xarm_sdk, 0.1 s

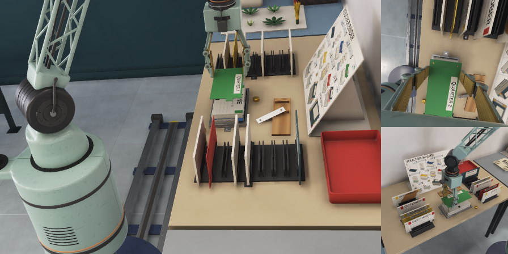R 431 -494 123, -1 0 -100, 0 -100 0, 103. Camera -1107 -678 942, 81 19 -56, 13 -98 -13
arm.set_servo_cartesian([430.8, -494.1, 122.9, -179.8, 0.4, 0.2])
arm.set_gripper_position(500)

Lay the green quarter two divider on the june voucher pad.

arm.set_servo_cartesian([430.7, -494.1, 108.9, -179.9, 0.1, 0.2])
arm.set_gripper_position(446)
